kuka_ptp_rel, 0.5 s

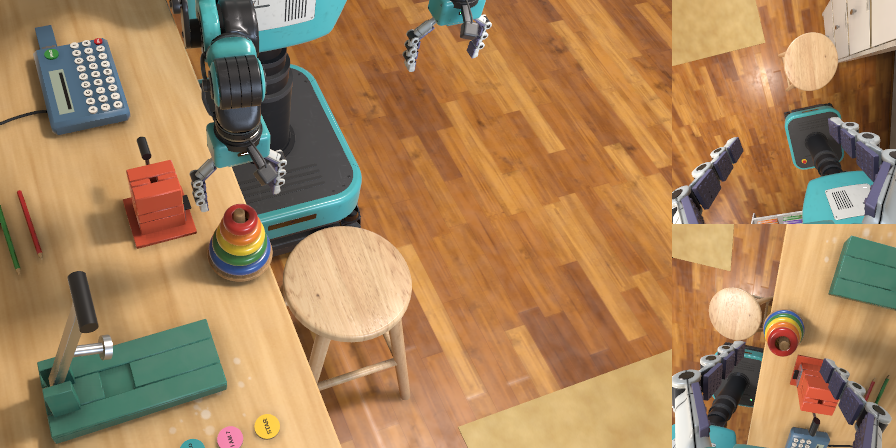R joints 8 45 114 0 90 -8, 676 -266 945, 0 0 -100, 0 -100 0, 105. L joints -1 19 127 0 90 1, 506 173 964, 0 0 -100, 0 -100 0, 116. Torso joints 137. Camera 1394 -478 1964, -50 27 -82, 36 93 9

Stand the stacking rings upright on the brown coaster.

R: PTP_REL {A1 0.02, A2 -2.12, A3 -5.84, A4 0.00, A5 0.09, A6 -0.03}
R: GRIP(116.0)
L: PTP_REL {A1 0.00, A2 0.08, A3 0.00, A4 0.00, A5 0.02, A6 0.00}
